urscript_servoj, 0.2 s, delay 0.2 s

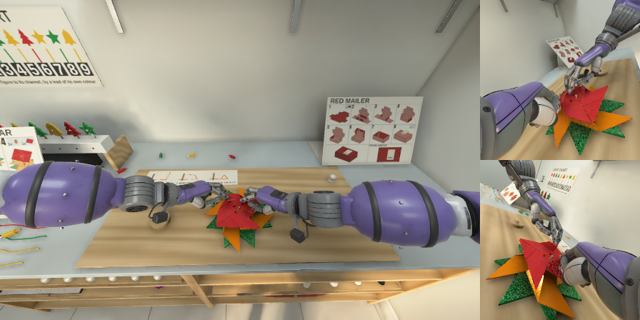R joints 101 54 -109 119 19 -24 67, 456 -54 45, 10 28 -95, 72 64 27, 14, tips 27 79 96, 27 109 123, 4 108 125, -10 41 66. L joints 118 55 -126 113 50 -5 49, 462 87 58, -4 -38 -93, -73 64 -23, 12, tips 27 -78 96, 23 -104 125, 6 -106 125, -10 -40 66. Torso joints 422. Base. Head 0 41. Camera 174 0 512, 76 0 -65, 0 -100 0
servoj([1.7651, 0.9383, -1.8957, 2.0745, 0.3369, -0.4173, 1.1682]) # right
rq_move(217) # right
set_thumb([0.027, 0.079, 0.096]) # right
set_index([0.027, 0.109, 0.123]) # right
set_middle([0.004, 0.108, 0.125]) # right
set_ring([-0.010, 0.041, 0.066]) # right
servoj([2.0584, 0.9565, -2.2052, 1.9646, 0.8783, -0.0848, 0.8555]) # left
rq_move(223) # left
set_thumb([0.027, -0.078, 0.096]) # left
set_index([0.023, -0.104, 0.125]) # left
set_middle([0.006, -0.106, 0.125]) # left
set_ring([-0.010, -0.040, 0.066]) # left
set_torso([0.422])
set_base([0.000, 0.000, 0.0000])
set_head([0.0010, 0.7122])

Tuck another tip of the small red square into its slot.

servoj([1.7761, 0.9274, -1.9121, 2.0655, 0.3576, -0.4187, 1.1612]) # right
rq_move(225) # right
set_thumb([0.027, 0.078, 0.096]) # right
set_index([0.024, 0.107, 0.124]) # right
set_middle([0.006, 0.105, 0.126]) # right
servoj([2.0222, 0.9704, -2.1565, 2.0103, 0.8836, -0.1113, 0.8752]) # left
set_index([0.024, -0.106, 0.124]) # left
set_ring([-0.010, -0.040, 0.065]) # left
set_base([0.000, 0.000, 0.0001])
